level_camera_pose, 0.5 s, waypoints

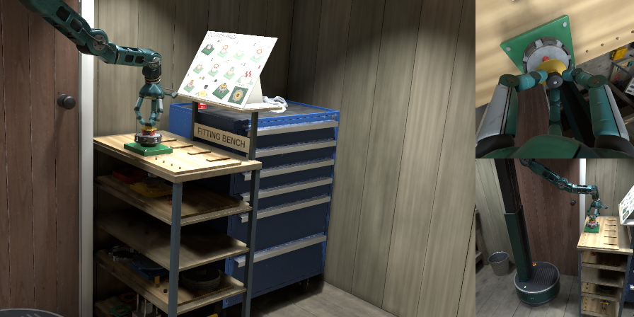R -317 427 2247, -4 95 -29, -13 -30 -95, 29, tips 0 -23 152, 19 11 152, -20 12 152. Base. Camera 1395, 1 24 97, 100 -6 0
R421607812496595471487470405029t500500500i500500500m500500500 B500500500

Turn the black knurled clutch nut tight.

R420607812526595486585470456036t500497500i504502499m497502500
